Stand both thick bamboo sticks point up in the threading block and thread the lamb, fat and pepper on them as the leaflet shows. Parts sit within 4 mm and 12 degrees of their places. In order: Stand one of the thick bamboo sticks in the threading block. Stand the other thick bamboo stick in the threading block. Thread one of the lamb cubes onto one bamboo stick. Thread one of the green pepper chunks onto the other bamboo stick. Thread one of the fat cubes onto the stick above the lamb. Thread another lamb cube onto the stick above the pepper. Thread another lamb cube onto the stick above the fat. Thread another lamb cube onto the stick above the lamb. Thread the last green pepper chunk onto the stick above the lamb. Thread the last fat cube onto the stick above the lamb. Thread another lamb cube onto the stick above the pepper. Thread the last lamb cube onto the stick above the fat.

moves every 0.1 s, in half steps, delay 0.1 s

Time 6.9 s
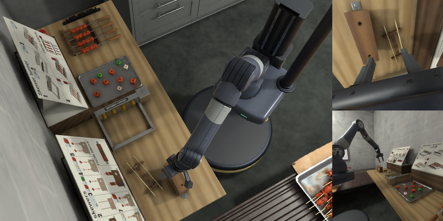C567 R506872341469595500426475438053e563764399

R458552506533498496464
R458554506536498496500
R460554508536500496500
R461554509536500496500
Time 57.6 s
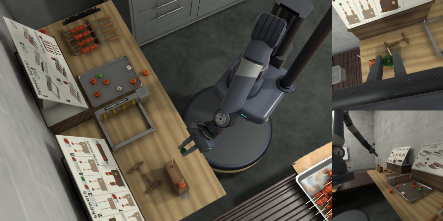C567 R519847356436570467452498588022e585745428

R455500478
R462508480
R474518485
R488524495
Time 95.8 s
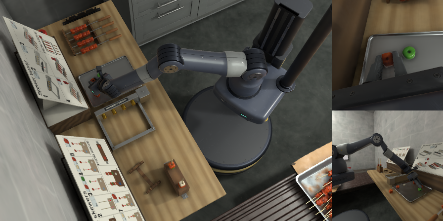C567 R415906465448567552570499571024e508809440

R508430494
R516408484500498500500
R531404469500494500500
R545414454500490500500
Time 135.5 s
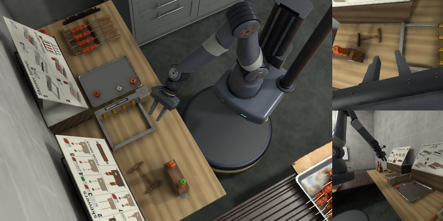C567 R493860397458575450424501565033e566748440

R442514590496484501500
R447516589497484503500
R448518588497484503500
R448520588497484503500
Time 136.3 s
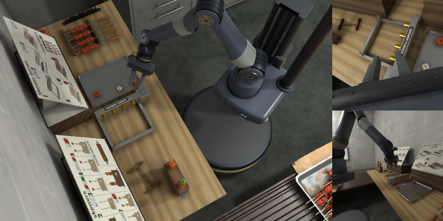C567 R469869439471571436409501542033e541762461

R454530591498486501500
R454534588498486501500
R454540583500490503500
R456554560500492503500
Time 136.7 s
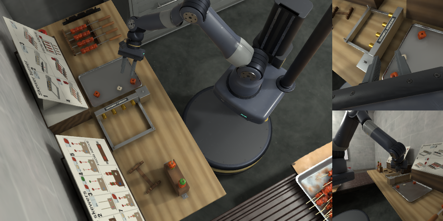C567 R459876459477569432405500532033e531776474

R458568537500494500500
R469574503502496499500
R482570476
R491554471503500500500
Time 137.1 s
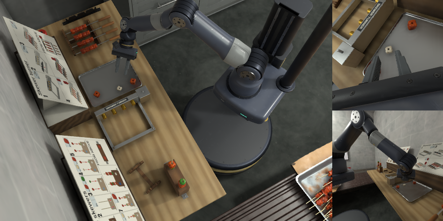C567 R451891465481570431404501527033e522792480

R496532480
R499512490
hold
hold
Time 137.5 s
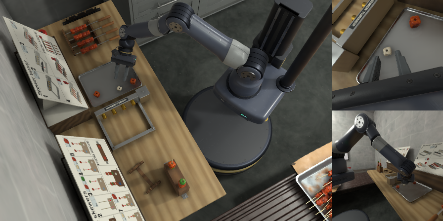C567 R450897461481570432404500528033e518797479

hold
hold
R502498499
R502498496
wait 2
R503498500
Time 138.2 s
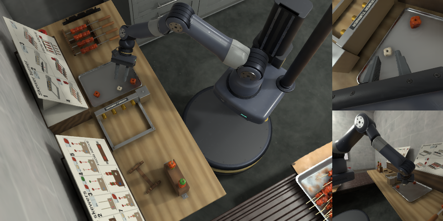C567 R450897461481570432404500528033e518797479

hold
R502500499
R499506493
R498514486
R498524476
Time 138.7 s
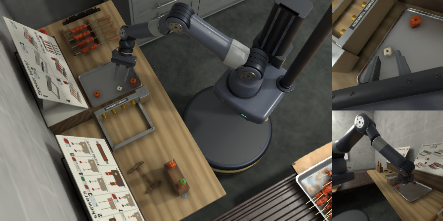C567 R450898460480570432404500528033e518797478

R497532469
R495528473
R496520480
R498514486
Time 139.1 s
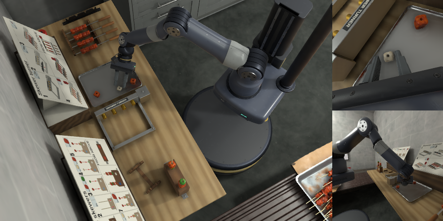C567 R449904455481570432404500528033e515801476

R500510487
R499506493500500500500
R500500497
hold
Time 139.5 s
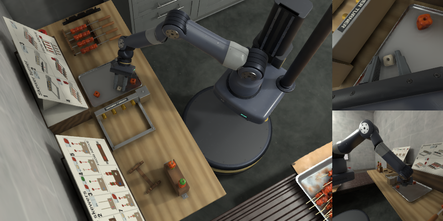C567 R448907452481570432404501528033e514803475

hold
R502500499500500500493
hold
hold
R503498500500500500493
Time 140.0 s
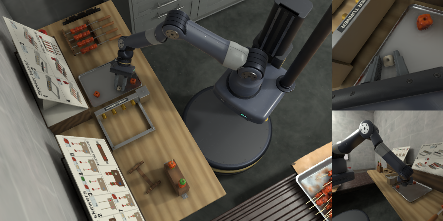C567 R448907452481570431404501528026e514803475

hold
R501498502500500500493
R500498500
R502498499500500500493
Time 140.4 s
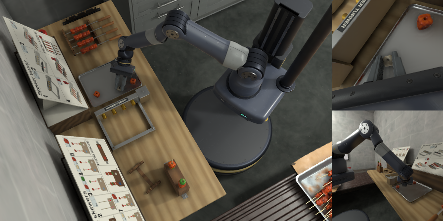C567 R449907452481570431404501528021e514803475

R502496499
R502482499
R502462499
R505432496498502501500
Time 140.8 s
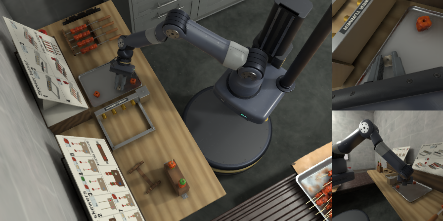C567 R448905452481570431404501528020e515802475

R511410488498504501500
R519402473497508503500
R531408459497512503500
R539420447495516504500
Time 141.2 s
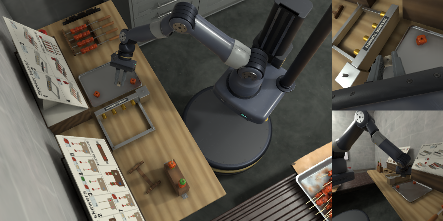C567 R451886448476569431405500533020e521788472

R545428436495520504500
R550438429497522503500
R555442425498520501500
R556446427498520501500
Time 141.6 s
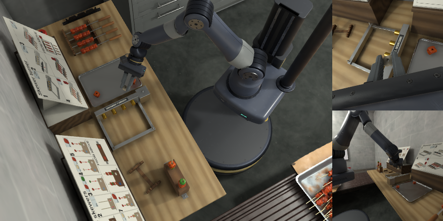C567 R460871434464567435411498546020e533769462

R557448428498520501500
R559452430500520500500
R562454427500520500500
R562458427499518498500
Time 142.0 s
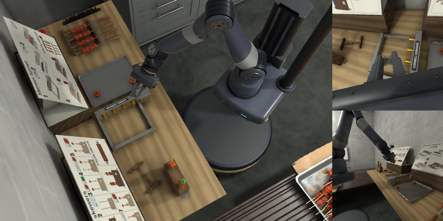C567 R471861420455567440419498558020e549756451

R563462429499518498500
R567464428499520498500
R569466429499518498500
R569470429499518498500
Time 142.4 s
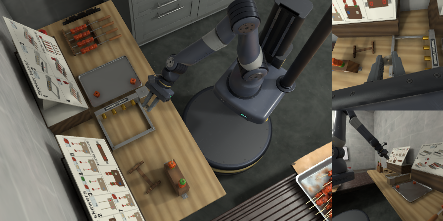C567 R486852402446567448430498571020e567747443

R570474431500518497500
R571478432502520499500
R567480436503520500500
R570486437502516496500
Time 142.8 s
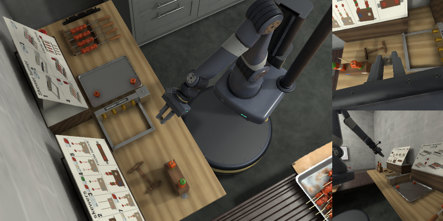C567 R499847389440567456439498579020e583744441

R574488433498514494500
R571492425498512494500
R563496419500510494500
R543506417502506496500
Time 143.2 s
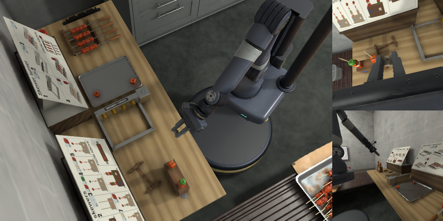C567 R514844374437569464449499586020e589743440

R525510421500504497500
R511510441
R503506466
R498502486
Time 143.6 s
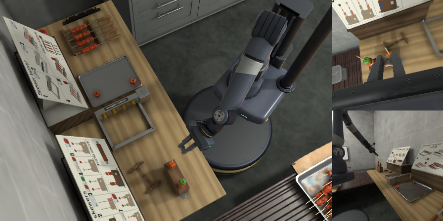C567 R520846358437571467453499588020e586745430

R499500496
hold
hold
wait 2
R498500504
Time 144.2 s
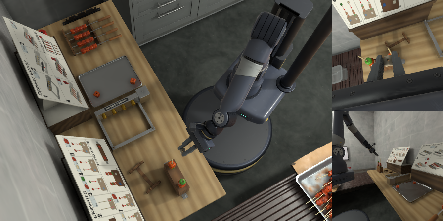C567 R520846356437570466452499588020e585745429

R495500504
hold
hold
R501498502501500502500
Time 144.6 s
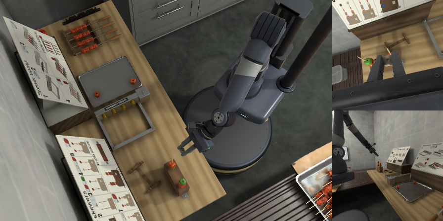C567 R519846356438571466452500588020e585745429

hold
R493500498
R481500490
R470502483
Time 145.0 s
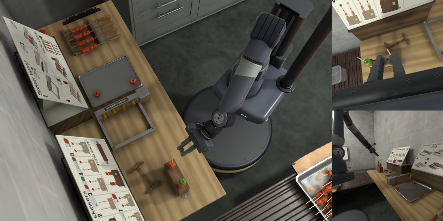C567 R519846356437570467452499588020e585745428

R461502478
R465508480
R476518486500498500500
R488524492
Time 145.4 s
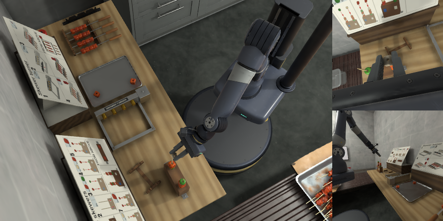C567 R511848351437571467452499588020e581747423

R496526498
R500530503
R501538504
R500546503
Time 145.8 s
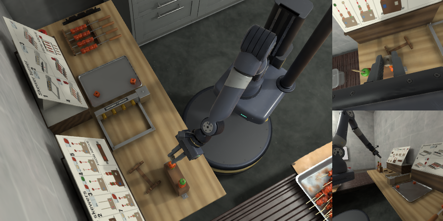C567 R510855351438571467452499587020e577749419

R500552503
R501552504
R501544504
R501534502
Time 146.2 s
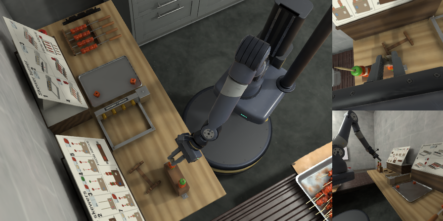C567 R510865351437570466451498587020e573753412

R501524502
R500512503
R500504503
hold
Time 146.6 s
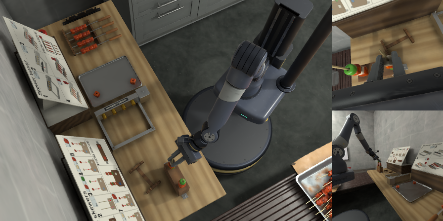C567 R510870351437570466451499587020e570756408

hold
R501498502500500500513
hold
hold
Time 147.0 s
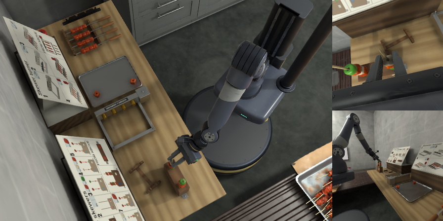C567 R511870351437570466451499587023e570756408

hold
hold
R506494508
R519484513
R533472524
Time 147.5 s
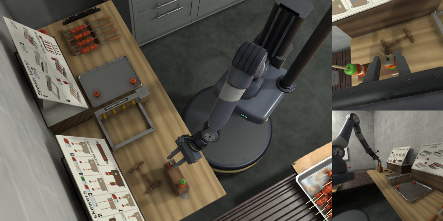C567 R511869351437570466451499587033e571755408

R544460537
R528458552
R496464566502498499500
R458476574503496497500
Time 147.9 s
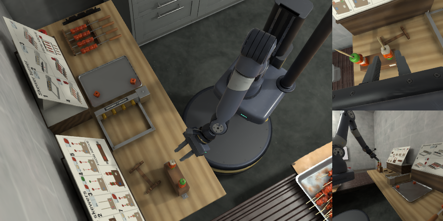C567 R518862359437570466451499587033e578749418

R434486574505494496504
R423492573505492496500
R420496572505490496500
R421498571505488496500
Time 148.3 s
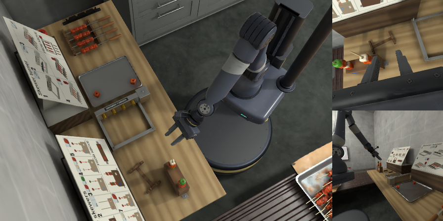C567 R507858374441573465447498585037e577747429

R423500570502484496500
R424502571499484496500
R424504574499484498500
R425506576497484500500
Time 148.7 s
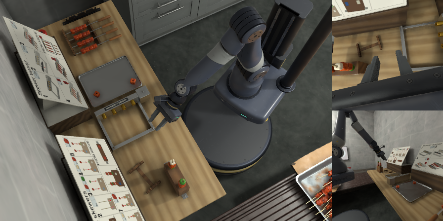C567 R492858388447575461439499579037e568748435

R427508574497484500500
R428510573498484501500
R428512576498486501500
R431514576497486503500
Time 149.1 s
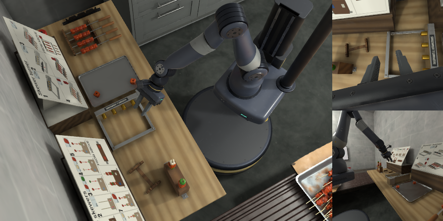C567 R475861406454575452429501570037e556752442

R429516578497486503500
R431520576495486504500
R432522578497486505500
R436522577498486504500
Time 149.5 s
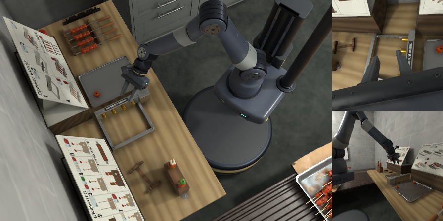C567 R460864423459572445421502562037e542760452

R436524580498486504500
R438528578495488504500
R439530577495488504500
R438534575498488504500
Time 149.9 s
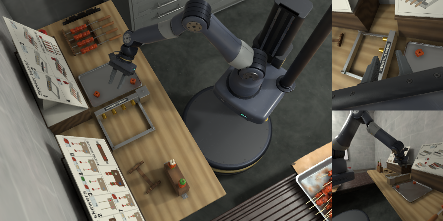C567 R448869438462570440416501554037e530773463

R438538573498490504500
R441550557497492503500
R446566535498494501500
R454576507
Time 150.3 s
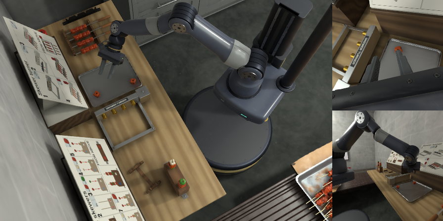C567 R433879456467568434411501546037e519791473

R468574480501498502500
R480558470
R491540476
R495518488
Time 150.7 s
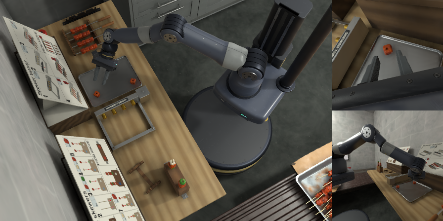C567 R425895454469568434410501543037e512809473

hold
R502498499
hold
hold
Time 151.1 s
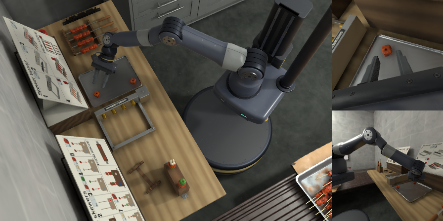C567 R424897453468568434410500544037e511811472

hold
hold
R503498497
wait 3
R499504493500498500500
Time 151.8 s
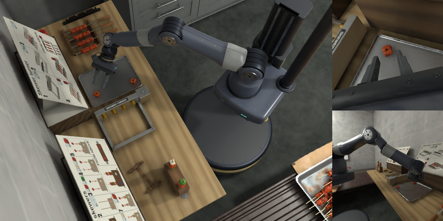C567 R425897453468568434410500544037e511810472

R497514484500496500500
R495526475500494500500
R491530471500492500500
R491526471
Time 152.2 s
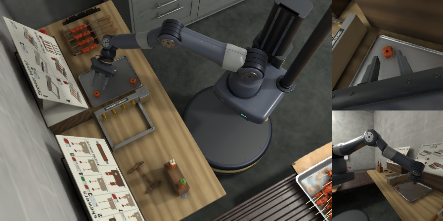C567 R423901450470568433409500541037e510814471

R492520478500498500500
R494512484
R498510488
R499504493
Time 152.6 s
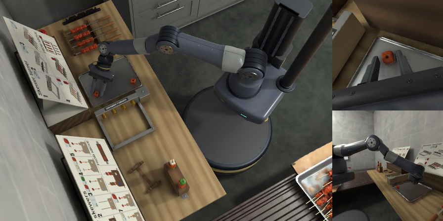C567 R421905445472568432408501539037e508821469

hold
hold
hold
R503498500500500500493
hold
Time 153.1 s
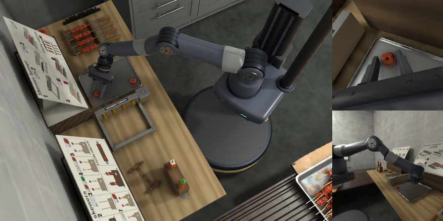C567 R421907444472568432408501539037e508821468

R502498499500500500493
hold
R502498499500500500493
hold
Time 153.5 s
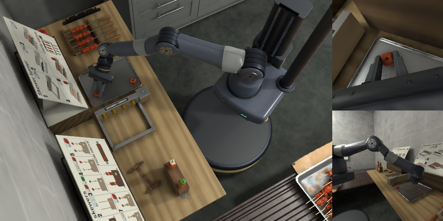C567 R421906444472568432408501539026e508822468

hold
hold
R503490500500500500493
R503474500500500500504
R504448499
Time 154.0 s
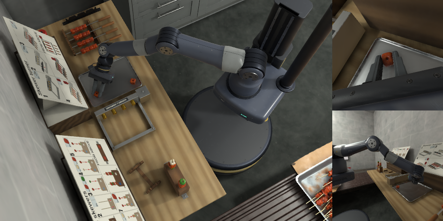C567 R421906444472568432408501539024e508821468

R508422494498500501500
R519408482498502501500
R534408469498504501500
R547420456498508501500
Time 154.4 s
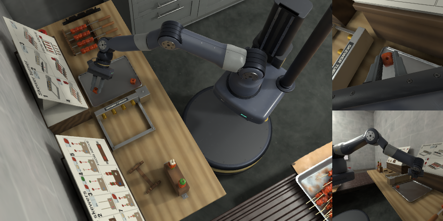C567 R423891442471567432408501540024e511807467

R556428445498510501500
R562440440498512501500
R567448436498512501500
R568454435500514500500
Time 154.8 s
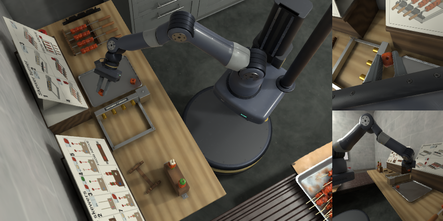C567 R434876431465566434412500547024e520784460

R567456436500514500500
R570456437500514500500
R570460437499514498500
R572462437499512498500
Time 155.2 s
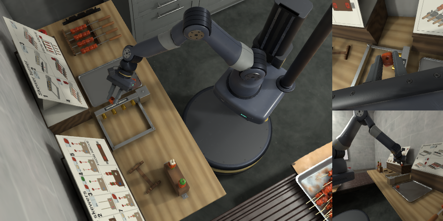C567 R448866417457566438417499556024e533768451

R574462436500512500500
R572464437500514500500
R575468437499514498500
R576470439500512497500
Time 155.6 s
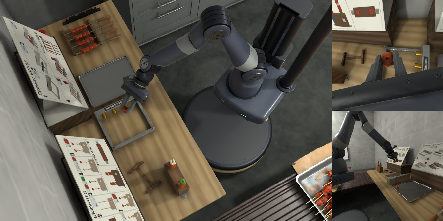C567 R463858403451566443423499564024e548756442

R576470439502512499500
R576472439500514500500
R578476440499514498500
R578478440500512497500
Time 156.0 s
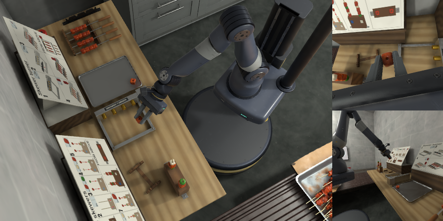C567 R479852389446567449431499572024e564749437

R581480440502512499500
R581482440502514499500
R580484443500514497500
R580486443500512497500
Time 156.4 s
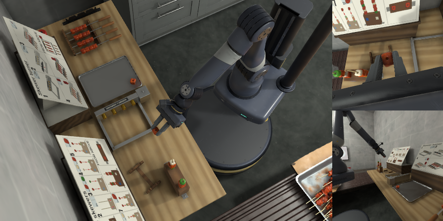C567 R496848375441567455439499579024e577746435

R583488443500512497500
R583492443502514499500
R582492442500512500500
R578494437499510498500
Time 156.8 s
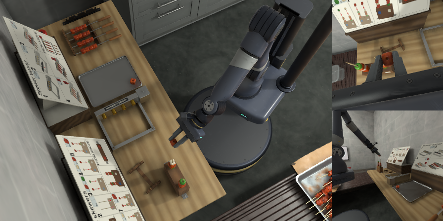C567 R511845364438568461446499584024e585745433

R573496428499508498500
R556502424500504500500
R538506424
R518508438498500501500
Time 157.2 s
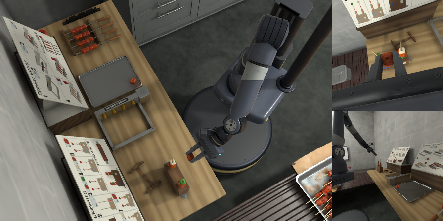C567 R529844347435568466453499588024e588746425

R505508456
R501504476
hold
hold
